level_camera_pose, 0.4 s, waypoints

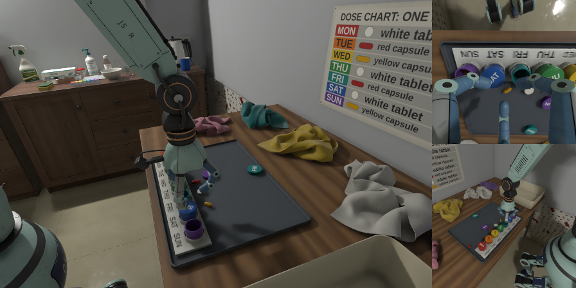R -83 377 442, 0 100 0, 18 0 98, 46, tips 0 -32 132, 27 15 132, -27 15 132. Camera 1220, -3 48 88, 100 6 0
R479594361500600500518500598046t500500500i500500500m500500500

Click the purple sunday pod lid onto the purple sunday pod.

R488598396500600500514500599047i501501500
